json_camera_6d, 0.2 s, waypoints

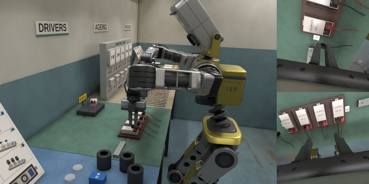R 33 26 1209, -4 96 29, 21 -28 94, 58. L -26 152 1064, -4 96 29, 98 10 -19, 13. Base. Camera 545, 4 -96 -29
{"right": {"position": [0.033, 0.026, 1.209], "rotation": [-0.978, -0.096, 0.186, 0.205, -0.276, 0.939], "gripper": 0.058}, "left": {"position": [-0.026, 0.152, 1.064], "rotation": [0.210, -0.273, 0.939, 0.977, 0.097, -0.190], "gripper": 0.013}, "base": [0.000, 0.000, 0.000]}

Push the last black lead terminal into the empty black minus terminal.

{"right": {"position": [0.044, 0.015, 1.247], "rotation": [-0.978, -0.093, 0.186, 0.205, -0.280, 0.938], "gripper": 0.058}, "left": {"position": [-0.014, 0.151, 1.087], "rotation": [0.210, -0.278, 0.937, 0.977, 0.095, -0.191], "gripper": 0.000}, "base": [0.000, 0.000, 0.000]}
